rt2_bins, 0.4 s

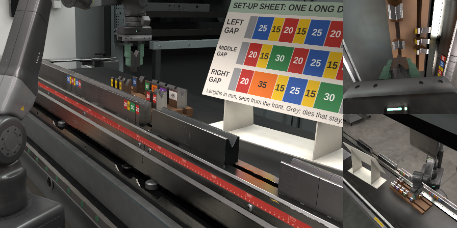R 643 -11 128, 0 0 -100, -90 44 0, 36. Base. Camera -598 -863 339, 84 47 -25, 50 -87 3

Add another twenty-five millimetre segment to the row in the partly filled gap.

0 93 98 128 128 128 128 196 128 128 128
